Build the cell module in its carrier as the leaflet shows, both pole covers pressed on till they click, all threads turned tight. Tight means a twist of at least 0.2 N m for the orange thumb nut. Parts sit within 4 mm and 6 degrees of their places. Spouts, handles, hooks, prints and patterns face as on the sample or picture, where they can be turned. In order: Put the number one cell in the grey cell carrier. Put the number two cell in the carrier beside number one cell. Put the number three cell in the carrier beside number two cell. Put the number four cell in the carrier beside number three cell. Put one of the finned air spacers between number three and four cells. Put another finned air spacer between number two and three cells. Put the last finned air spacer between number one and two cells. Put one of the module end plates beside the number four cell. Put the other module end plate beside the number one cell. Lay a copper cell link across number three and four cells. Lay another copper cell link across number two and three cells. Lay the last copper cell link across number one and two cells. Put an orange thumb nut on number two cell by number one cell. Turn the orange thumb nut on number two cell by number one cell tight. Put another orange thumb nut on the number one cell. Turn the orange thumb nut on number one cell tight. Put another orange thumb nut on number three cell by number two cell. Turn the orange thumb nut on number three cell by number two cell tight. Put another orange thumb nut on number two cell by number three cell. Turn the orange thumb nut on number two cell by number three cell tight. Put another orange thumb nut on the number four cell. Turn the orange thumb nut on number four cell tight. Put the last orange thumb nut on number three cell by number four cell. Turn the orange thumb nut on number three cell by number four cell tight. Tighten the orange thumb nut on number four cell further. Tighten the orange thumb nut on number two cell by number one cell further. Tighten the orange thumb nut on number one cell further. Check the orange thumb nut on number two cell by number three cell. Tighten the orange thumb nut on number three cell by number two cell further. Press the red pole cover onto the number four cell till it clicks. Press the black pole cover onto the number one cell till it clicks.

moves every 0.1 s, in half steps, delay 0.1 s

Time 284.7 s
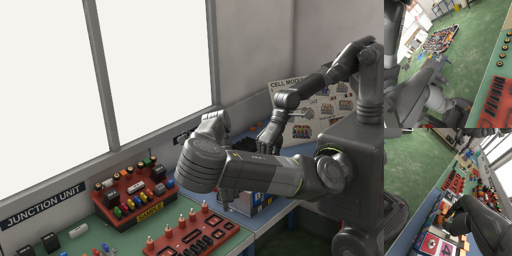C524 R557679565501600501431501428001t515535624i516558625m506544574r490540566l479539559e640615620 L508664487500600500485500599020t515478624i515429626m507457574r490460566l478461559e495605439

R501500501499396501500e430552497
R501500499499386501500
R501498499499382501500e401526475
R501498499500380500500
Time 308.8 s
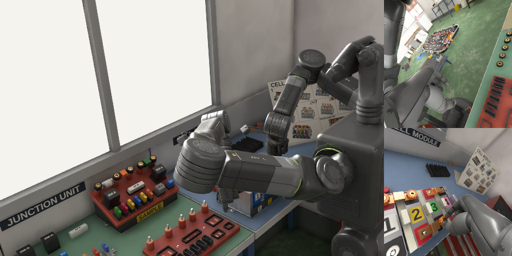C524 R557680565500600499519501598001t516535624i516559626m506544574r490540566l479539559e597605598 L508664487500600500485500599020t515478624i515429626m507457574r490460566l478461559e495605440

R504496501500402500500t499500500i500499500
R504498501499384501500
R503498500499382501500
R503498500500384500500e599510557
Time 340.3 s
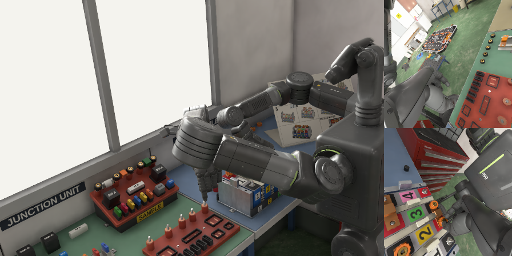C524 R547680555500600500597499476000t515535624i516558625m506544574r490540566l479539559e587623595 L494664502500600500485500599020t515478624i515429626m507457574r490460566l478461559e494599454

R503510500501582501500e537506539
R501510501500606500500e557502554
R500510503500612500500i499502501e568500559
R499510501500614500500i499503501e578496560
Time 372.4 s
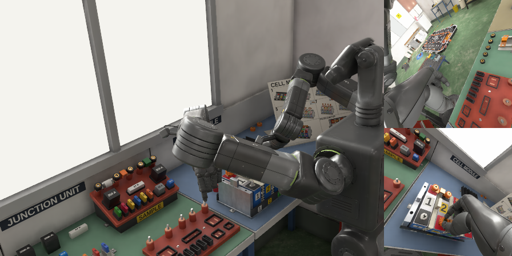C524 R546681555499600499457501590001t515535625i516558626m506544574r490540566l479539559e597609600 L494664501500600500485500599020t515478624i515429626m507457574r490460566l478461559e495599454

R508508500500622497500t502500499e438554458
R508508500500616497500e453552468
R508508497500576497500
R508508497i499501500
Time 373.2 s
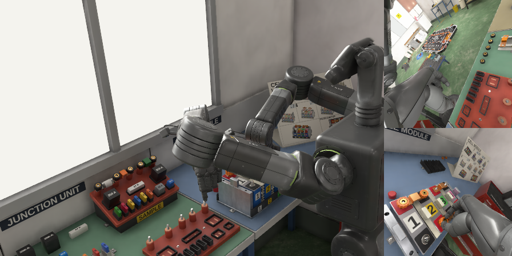C524 R547681556499600501540500592001t517534624i516558625m506544574r490540566l479539559e585616590 L495664502500600500485500599020t515478624i515429626m507457574r490460566l478461559e495599454

R506478497
R504462498t498501500
R503456500t499500500
R503466500i500499500e505474494
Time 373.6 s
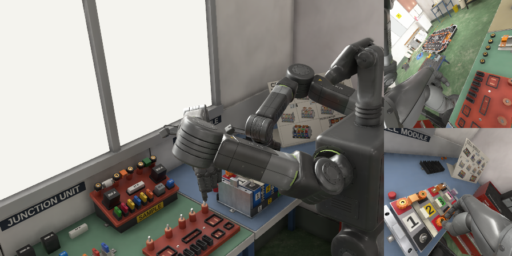C524 R547676555499600500540500592000t515536624i516559625m506544574r490540566l479539559e585615590 L495664502500600500485500599020t515478624i515429626m507457574r490460566l478461559e495599454

R503482500
hold
hold
hold
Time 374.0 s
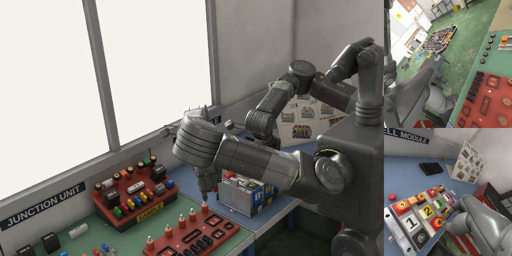C524 R547673555499600500540500592000t515536624i516558625m506544574r490540566l479539559e586611589 L494664501500600500485500599020t515478624i515429626m507457574r490460566l478461559e495598454

hold
hold
R504498501
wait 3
R503496500 L503496500
Re500500497 Le498512496
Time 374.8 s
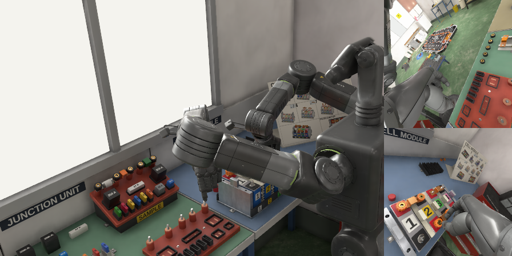C524 R547673555499600500540500592000t515536624i516558625m506544574r490540566l479539559e586611590 L494664502500600500485500599020t515478624i515429626m507457574r490460566l478461559e495598454

R503496500e500500497 Le498520493
Re501502496 L503496500e501524493
Re501500496 Le507516495
Re503504494 Le514510496
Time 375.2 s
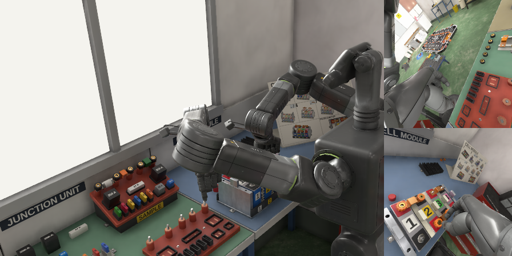C524 R547673555499600500540500592000t515536624i516558625m506544574r490540566l479539559e587611589 L494664502500600500485500599020t515478624i515429626m507457574r490460566l478461559e494601453

Re504504496 Le518504498
Re503504494 L506498500e520502499
R503496500e503502494 L503498500e518500498
R503500500e501504496 Le514502499
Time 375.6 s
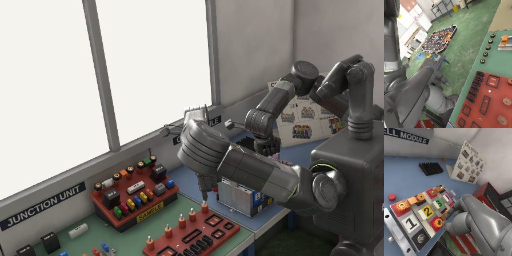C524 R547673555499600500540500592000t515536624i516558625m506544574r490540566l479539559e588612589 L495664502500600500485500599020t515478624i515429626m507457574r490460566l478461559e498603453

L503500500
hold
L503498500
hold
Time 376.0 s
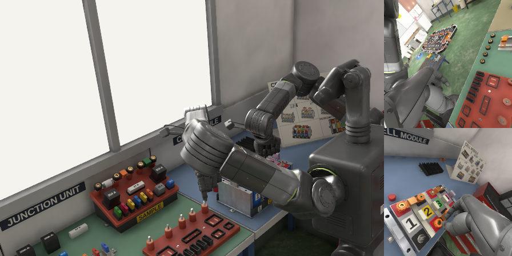C524 R547673555499600500540500592000t515536624i516558625m506544574r490540566l479539559e588612588 L495664502500600500485500599020t515478624i515429626m507457574r490460566l478461559e500603453

hold
hold
R503498500e500500497 L501502501e503502500
R503496500e501500496 L501508501e501510501
Re503500494 L501518501e499520501
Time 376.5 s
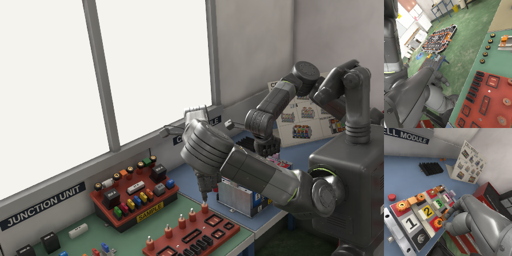C524 R547673555499600500540500592000t515536624i516558625m506544574r490540566l479539559e588612588 L494665502500600500485500599020t515478624i515429626m507457574r490460566l478461559e500603453

Re505500494 L503526500e494530500
R503496500e507502493 L503532500e494536500
Re508504491 L503534500e494540500
Re508506491 L503534500e496540499
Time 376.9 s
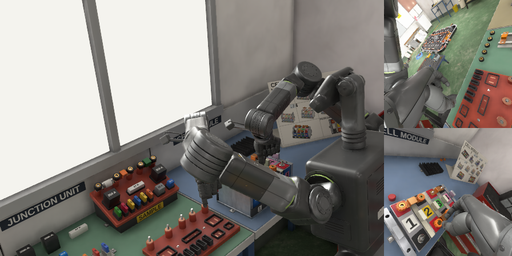C524 R547673555499600500540500592000t515536624i516558625m506544574r490540566l479539559e589613588 L494671502500600500485500599020t515478624i515429626m507457574r490460566l478461559e499608454

R503498500e507506493 L504530501e496536499
R503500500e504506493 L506522500e499526499
Re503504494 L504510498e500516497
L504502498
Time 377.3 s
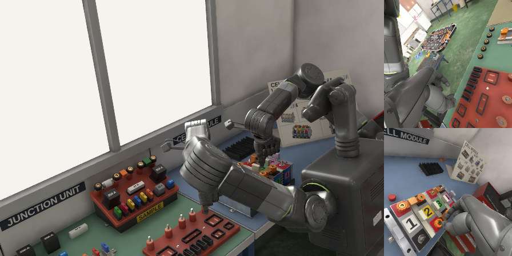C524 R547673555499600500540500592000t515536624i516558625m506544574r490540566l479539559e591614586 L494677502500600500485500599020t515478624i515429626m507457574r490460566l478461559e498615454

hold
hold
hold
L503498500
Rt500498500i500502500
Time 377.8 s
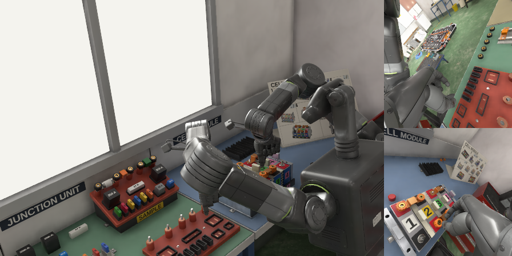C524 R547673555499600500540500592000t515536624i516558625m506544574r490540566l479539559e591614586 L495677502500600500485500599020t515478624i515429626m507457574r490460566l478461559e498616453

R502486507501502501500t499493500i499507500
R497470519502504504500t500487500i499512500e518480495
R497474551505510510500t500488500i499512500e542462498
R500494584506516514500e558454501
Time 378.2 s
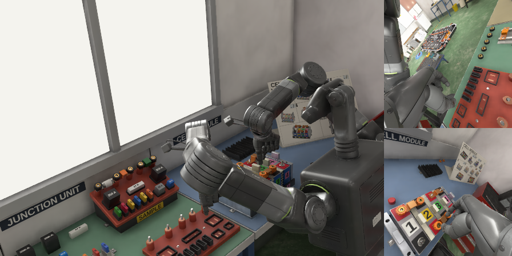C524 R546670558498600501542500591014t515527624i515567625m506544574r490540566l479539559e593613586 L495677502500600500485500599020t515478624i515429626m507457574r490460566l478461559e498616453

R504512609509518517500e564456504
R503518616509516517500i500501500e555474514
R502524615509514514500e540498530
R502526612508514512500e528514544
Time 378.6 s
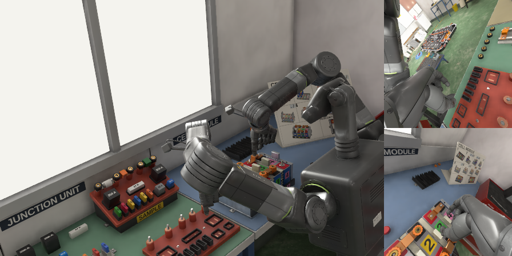C524 R546672579488599507552500586021t515522624i515572625m506544574r490540566l479539559e604605587 L495677502500600500485500599020t515478624i515429626m507457574r490460566l478461559e498615453

R503528613508512512500
R504526612509510511500
R506528610508510510500
R504526612508510510500
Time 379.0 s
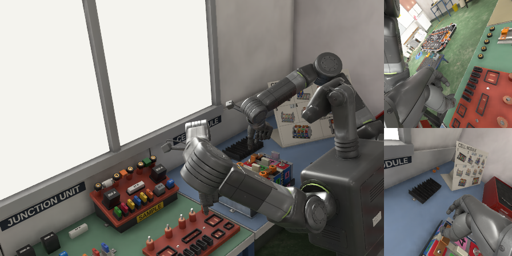C524 R546678602481597513559500581021t515521624i515572625m506544574r490540566l479539559e610608597 L495677502500600500485500599020t515478624i515429626m507457574r490460566l478461559e498616453

R504526612508508510500
R506528613507506507500
R509526613507506507500
R509526613506506508500
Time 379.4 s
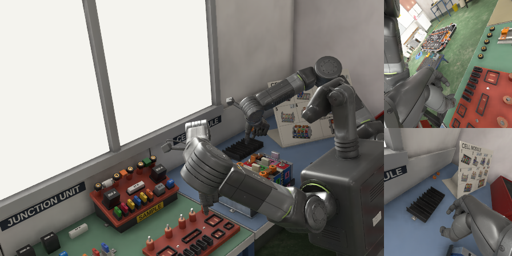C524 R546684625477596519563500578021t515521624i515572625m506544574r490540566l479539559e615615606 L495677502500600500485500599020t515478624i515429626m507457574r490460566l478461559e498616453

R510524611506506508500e522548544
R512524613506506505500e522562550
R513524611506504505500e522568550
R514524613506504505500
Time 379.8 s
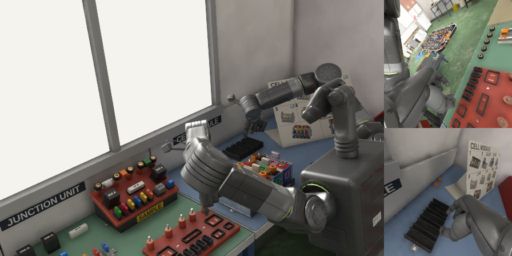C524 R548689648474594523566500575021t515521624i515572625m506544574r490540566l479539559e619624614 L495677502500600500485500599020t515478624i515429626m507457574r490460566l478461559e498616453

R516524611505504507500
R518522608504504504500
R518520602504502504500
R518518597504502504500
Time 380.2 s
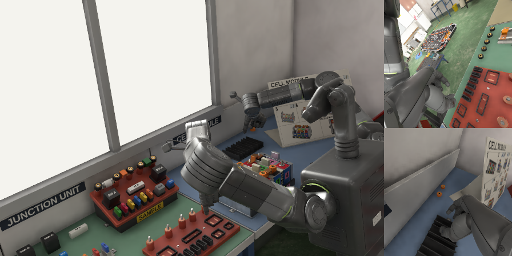C524 R551694671472592526568500574021t515521624i515572625m506544574r490540566l479539559e622634621 L495676502500600500485500599020t515478624i515429626m507457574r490460566l478461559e498616453

R519516587e501542517
R518514578503502503500e499548516
R516516569e492540512
R516510563503502503500
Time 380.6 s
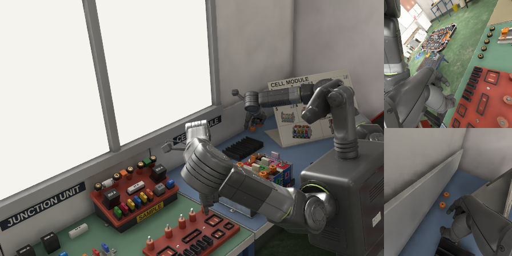C524 R554698689471592528569500573021t515521624i515572625m506544574r490540566l479539559e622643624 L495677502500600500485500599020t515478624i515429626m507457574r490460566l478461559e498616453

R517512556
R515510552
R515510543501500501500
R515510535
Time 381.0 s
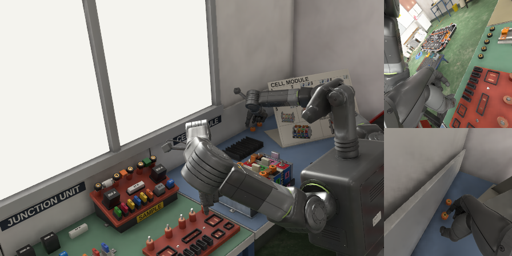C524 R557701700470591528569500572021t515521624i515572625m506544574r490540566l479539559e621648625 L495676502500600500485500599020t515478624i515429626m507457574r490460566l478461559e499615453

R510504522
hold
hold
hold
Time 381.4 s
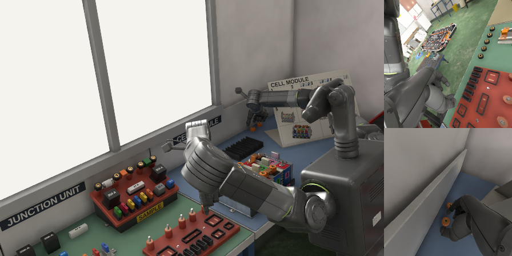C524 R559702704470591529569500572021t515521624i515572625m506544574r490540566l479539559e620650625 L495676502500600500485500599020t515478624i515429626m507457574r490460566l478461559e499615453

hold
R501498499
hold
R500498497
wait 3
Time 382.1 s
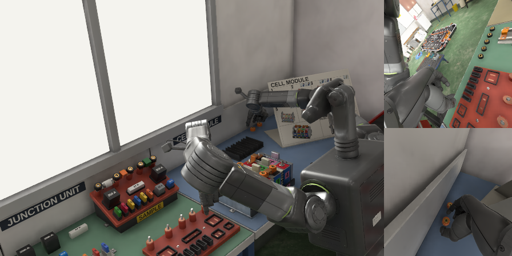C524 R558702704470591529569500572021t515521624i515572625m506544574r490540566l479539559e620650625 L495676502500600500485500599020t515478624i515429626m507457574r490460566l478461559e499615453

R507508501
R513520506
R515528508
R512528505
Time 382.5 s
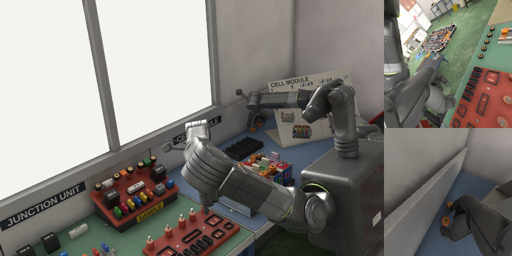C524 R560705705470591529569500572021t515521624i515572625m506544574r490540566l479539559e620651626 L495676502500600500485500599020t515478624i515429626m507457574r490460566l478461559e499615453

R507528501
R503524500
R501512499
hold
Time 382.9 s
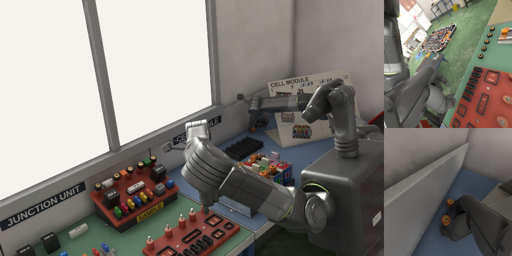C524 R560711706470591529569500572021t515521624i515572625m506544574r490540566l479539559e621654626 L495676502500600500485500599020t515478624i515429626m507457574r490460566l478461559e499615453

hold
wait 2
Rt500503500i500497500
Rt500508500i500492500
Rt500506500
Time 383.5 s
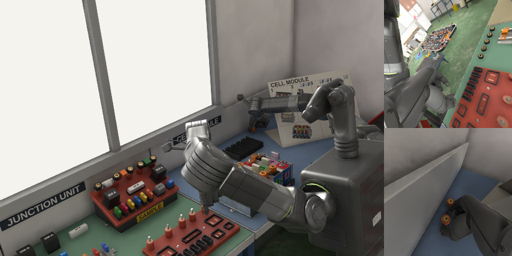C524 R560711706470591529569500572019t515523624i515571625m506544574r490540566l479539559e621655626 L495676502500600500485500599020t515478624i515429626m507457574r490460566l478461559e499615453

Rt501505499i501495499m500500499l500500499
Rt501509498i502491498m500500497r500500497l500500498
Rt501513497i502488497l501500497
Ri501489497m500500497r500500497
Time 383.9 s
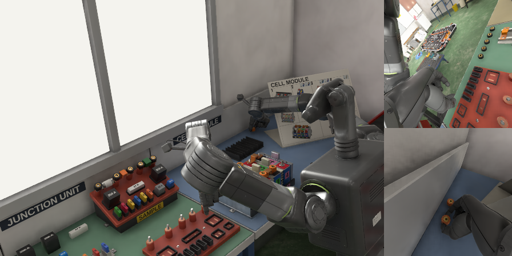C524 R560711706470591529569500572011t515529624i516565625m506544572r490540564l479539558e621655626 L495676502500600500485500599020t515478624i515429626m507457574r490460566l478461559e499615453

Rt501512497i501489497m500500497r500500497l501501497
Rm500500497
Rm500500497r499500497l500500498
Rm500500497r499500497l500500498
hold
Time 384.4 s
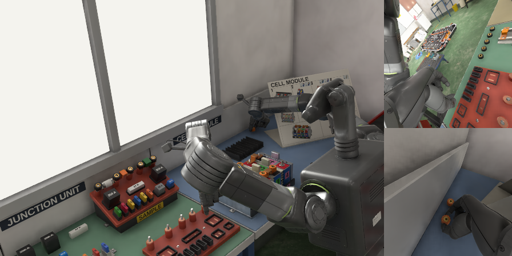C524 R560711706470591529569500572010t515529624i516565625m507544568r490540560l479540554e621655626 L495676502500600500485500599020t515478624i515429626m507457574r490460566l478461559e499615453

R500490494500498500500m500500497r500501498l500501498
R495478488500496500500
R488470478500490500500e511476497
R480472466501484501500m500501498r500501499l500501499e514472499
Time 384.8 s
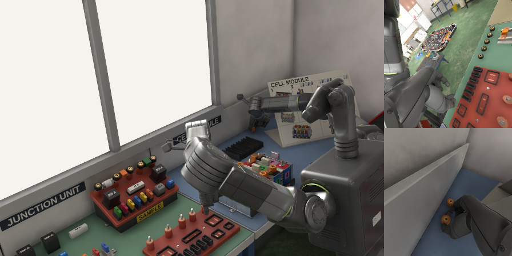C524 R560709705469591528568500573010t515529624i516565625m507544564r490541558l479540552e621654626 L495676502500600500485500599020t515478624i515429626m507457574r490460566l478461559e499615453

R476474454500478500500
R476474449500474500500
R477472442500470500500t502512497r500501499
R477474436500466500500
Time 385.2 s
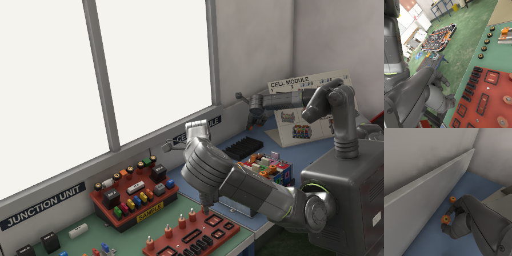C524 R555704697466591524557500582010t515529624i516565625m507545563r490542557l478541551e626648626 L495676502500600500485500599020t515478624i515429626m507457574r490460566l478461559e499616453

R477470430500462500500
R479470430499460501500e541478499
R484472429499460501500e541480496
R486472428499460501500e544482496
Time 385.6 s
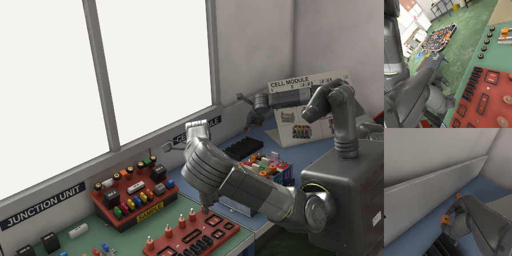C524 R550699683461591515535500594010t515529624i516565625m507545562r490542556l478541551e635644627 L495676502500600500485500599020t515478624i515429626m507457574r490460566l478461559e499615453

R491478430500460500500
R489472431500458500500
R492476431500458500500
R495474431499458501500
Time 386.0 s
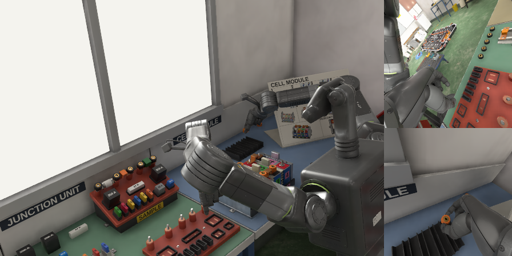C524 R548694669458591504508499600010t515529624i516565625m507545562r490542556l478541551e643641626 L495676502500600500485500599020t515478624i515429626m507457574r490460566l478461559e499615453

R496474432499460501500
R498476434500460500500
R498478431500460500500e527494494
R501478431499460499500
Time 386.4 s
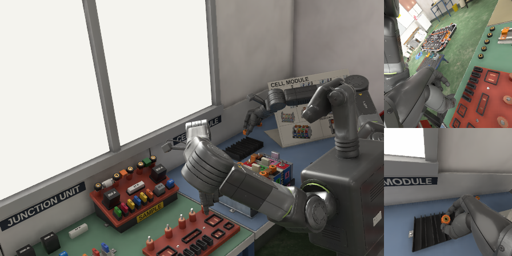C524 R546690654458591492479500598010t515529624i516565625m507545562r490542556l478541551e651641625 L495676502500600500485500599020t515478624i515429626m507457574r490460566l478461559e499615453

R501480431499458499500
R501478431499458501500
R502480432499460501500
R503480430500460500500
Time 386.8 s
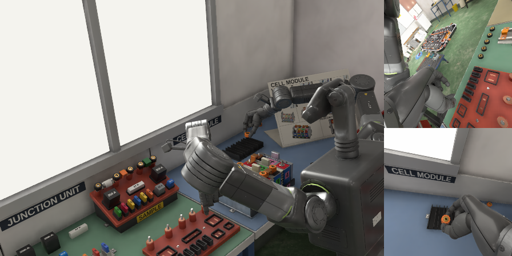C524 R546686640463591480452500588010t515529624i516565625m507545562r490542556l478541551e656641625 L495676502500600500485500599020t515478624i515429626m507457574r490460566l478461559e499616453

R503482430500460500500
R503482430500460500500e510500498
R505484429499460501500e507500498
R505484429500458500500e503500500
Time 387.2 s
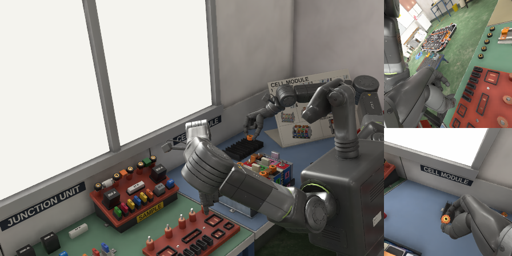C524 R547683626470591471430500572010t515529624i516565625m507545562r490542556l478541551e658642624 L495676502500600500485500599020t515478624i515429626m507457574r490460566l478461559e499616453

R506486427500458500500e499504501
R505486426499460499500e493500502
R505490426499460499500
R505488426499458501500
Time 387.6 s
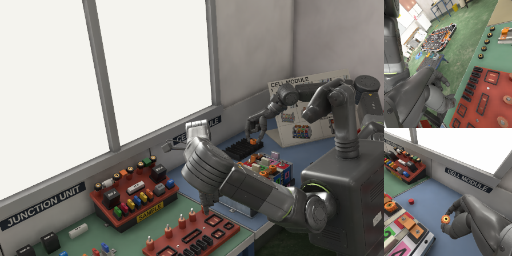C524 R548680611479591463413500549010t516529624i516565625m507545562r490542556l478541551e658642624 L495677502500600500485500599020t515478624i515429626m507457574r490460566l478461559e499616453

R506496430499462501500
R505500437500468500500
R505502453500476500500
R503500476
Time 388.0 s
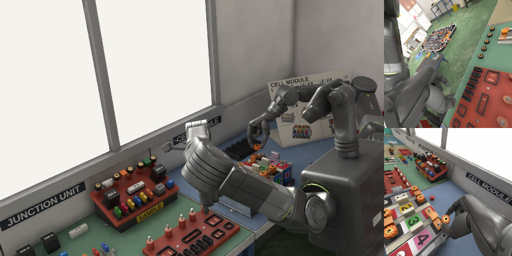C524 R549679597489591459403500525010t516529624i516565625m507545562r490542556l478541551e656643625 L495676502500600500485500599020t515478624i515429626m507457574r490460566l478461559e499615453

hold
hold
hold
R504504498
R506512500
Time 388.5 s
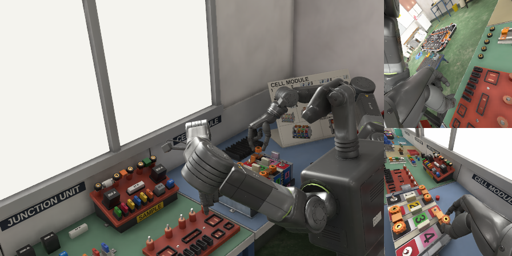C524 R550680594491591459402500520010t516529624i516565625m507545562r490542556l478541551e655644625 L495676502500600500485500599020t515478624i515429626m507457574r490460566l478461559e499615453

R506516500
R504516498
hold
R501502499
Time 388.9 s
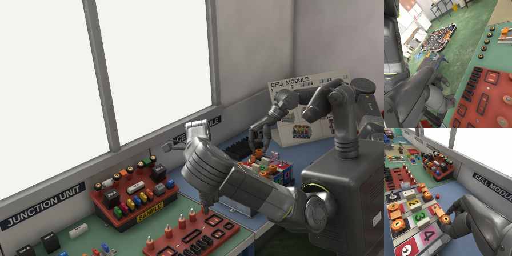C524 R550683594491591459402500520010t516529624i516565625m507545562r490542556l478541551e655645626 L495676502500600500485500599020t515478624i515429626m507457574r490460566l478461559e499616453

hold
hold
R504500498500514500500
R504500498500530500500e509476490
R506498497501538499500
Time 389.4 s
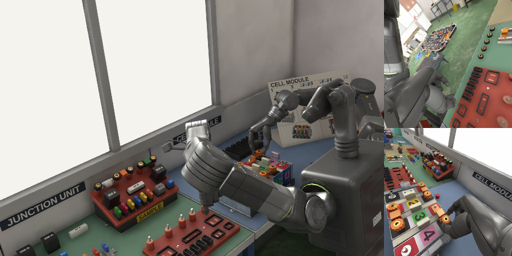C524 R550683594490590459403500523010t515530624i516565625m507545562r490542556l478541551e656645626 L495677502500600500485500599020t515478624i515429626m507457574r490460566l478461559e499616453

R504498496501540499500
R504500496500540500500
R506500497500540500500
R504500496500540500500
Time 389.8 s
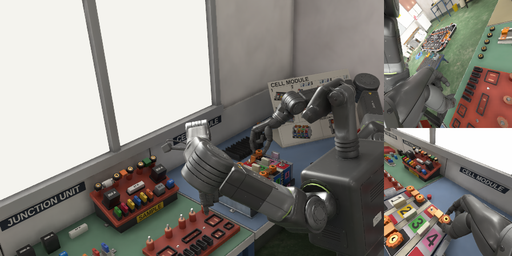C524 R550683594480591463412500548010t515530624i516565625m507545562r490542556l478541551e658639623 L495677502500600500485500599020t515478624i515429626m507457574r490460566l478461559e499615453

R504500496500538500500e487472491
R504498496500538500500
R504498496499540499500
R503500494500540500500
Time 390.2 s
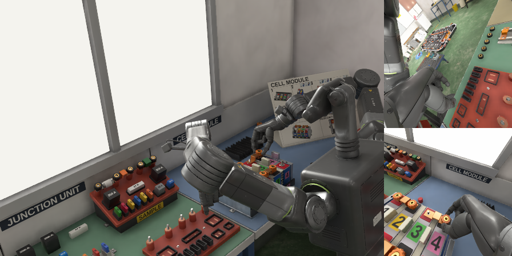C524 R551683594471591470428500569010t515530624i516565625m507545562r490542556l478541551e656634622 L495676502500600500485500599020t515478624i515429626m507457574r490460566l478461559e499615453

R503498494500540500500
R503498494500538500500e463468488 L501498499
R503498494500538500500
R503498494500540500500
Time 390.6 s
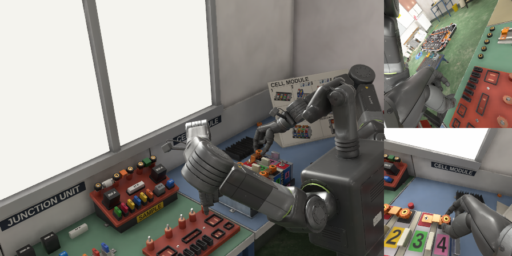C524 R551683594463591479450500586010t515530624i516565625m507545562r490542556l478541551e650629620 L495677502500600500485500599020t515478624i515429626m507457574r490460566l478461559e499615453

R503498494500540500500
R503500494500538500500e449466479
R501498496500536500500
R501496496500524500500
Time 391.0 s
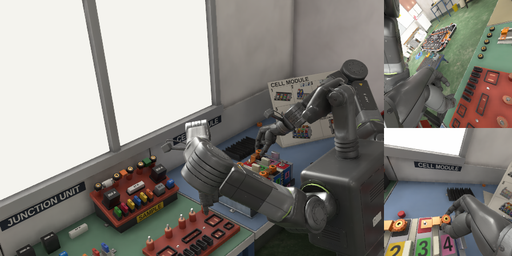C524 R551683594459591489475500597010t515530624i516565625m507545562r490542556l478541551e641622617 L495677502500600500485500599020t515478624i515429626m507457574r490460566l478461559e499616453

hold
R501496499t504510497i501487496r499501500
hold
hold
